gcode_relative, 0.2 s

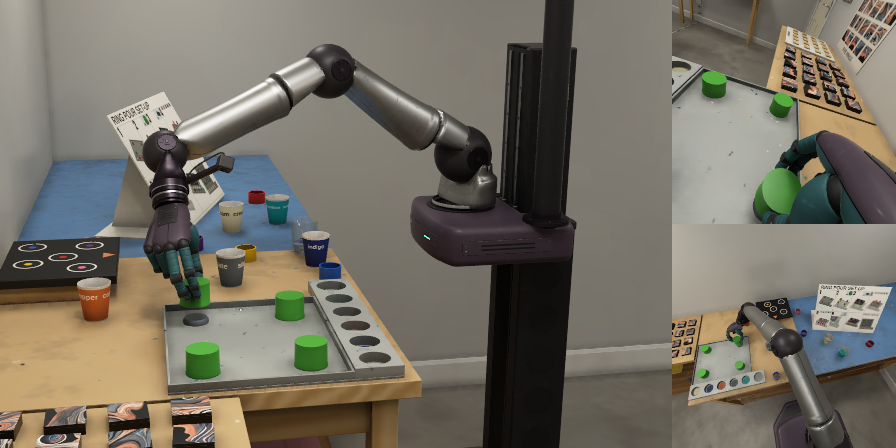R 621 334 906, -25 7 -97, 26 96 0, 42, tips 15 17 124, 24 73 126, 6 75 125, -10 42 56, -22 42 51. Base. Camera 686 1822 1399, -19 -95 -25, -98 19 1

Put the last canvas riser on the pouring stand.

G91 G1 X0.6 Y0.6 Z-12.3 A-0.1 B0.9 C0.0 S27.5
